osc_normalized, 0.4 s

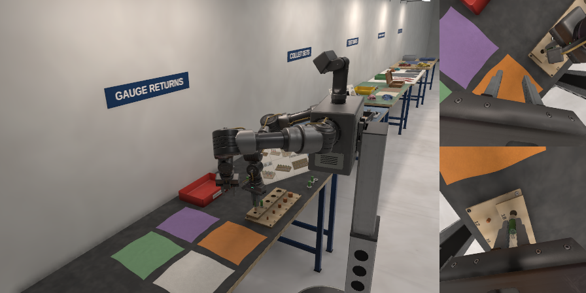R 425 78 90, 0 0 -100, 97 -24 0, 14. L 503 233 213, 12 -33 -94, -94 -35 0, 42. Base. Camera -165 1491 985, 46 -82 -34, -88 -47 -5

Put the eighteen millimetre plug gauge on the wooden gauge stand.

[0.015, 0.012, -0.052, 0.000, 0.000, 0.000, 0.85, 0.000, 0.000, 0.000, 0.000, 0.000, 0.000, 0.23, 0.000, 0.000, 0.000]
